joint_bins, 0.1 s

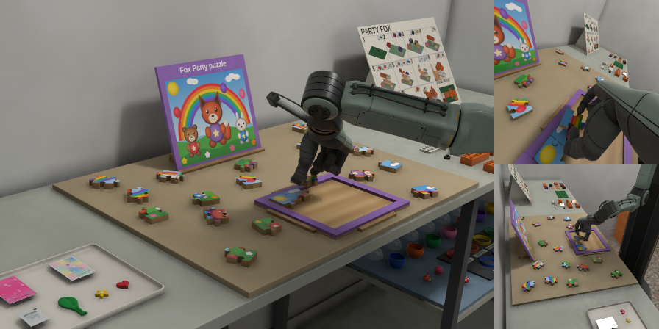R joints -4 0 99 -40 -100 111, 490 -114 57, 24 -8 -97, -33 -95 0, 21, tips 22 28 130, 23 82 131, 8 54 76, -13 52 68. Torso joints 771. Base. Camera 302 1242 585, 21 -91 -35, -97 -25 6

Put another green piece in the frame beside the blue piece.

130 130 121 128 126 137 12 128 128 128 128 128 128 128 128 128 128 128 128 128 128 128 128
